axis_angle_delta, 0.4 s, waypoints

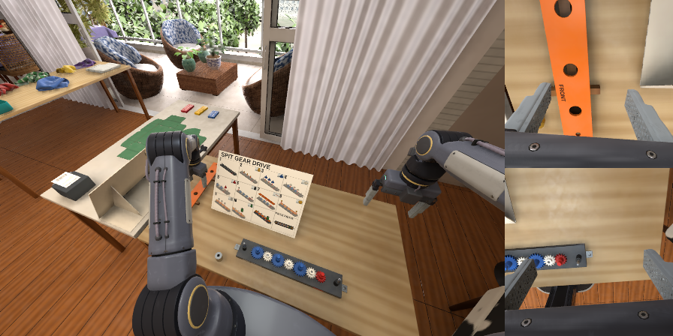R 482 -238 1121, 0 0 -100, 0 -100 0, 110. L 525 489 895, -8 1 -100, -15 -99 1, 76. Base. Camera 50 29 1597, 66 25 -71, 35 -94 0

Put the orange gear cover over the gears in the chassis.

right position: 0.0 0.0 0.0; rotation: -0.02 1.00 -0.01 0.1
left position: 3.6 2.9 -6.2; rotation: 0.01 -0.45 0.89 8.9
base: 0.0 0.0 0.0
